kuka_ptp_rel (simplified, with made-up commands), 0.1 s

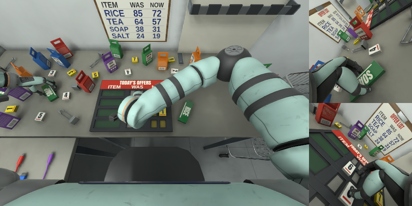R joints 89 17 -90 116 81 -122 162, 366 69 36, 5 1 -100, 100 1 5, 42, tips 12 12 104, 18 67 106, 3 67 106. L joints 42 93 -64 76 161 -54 -67, 452 518 13, -1 0 -100, -69 72 0, 32, tips 12 -13 104, 19 -58 105, 3 -59 105. Torso joints 220. Base. Head 0 54. Camera 138 2 503, 45 0 -89, 0 -100 0

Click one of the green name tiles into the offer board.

R: PTP_REL {A1 0.10, A2 0.06, A3 0.09, A4 0.06, A5 0.14, A6 -0.03, A7 -0.01}
R: GRIP(44.4)
R: SET_thumb({thumb_x 0.5, thumb_y -1.4, thumb_z 0.1})
R: SET_index({index_x 0.0, index_y 1.0, index_z 0.0})
R: SET_middle({middle_x 0.0, middle_y 1.5, middle_z 0.0})
L: PTP_REL {A1 0.03, A2 0.14, A3 0.03, A4 0.13, A5 0.00, A6 -0.03, A7 0.10}
L: GRIP(17.6)
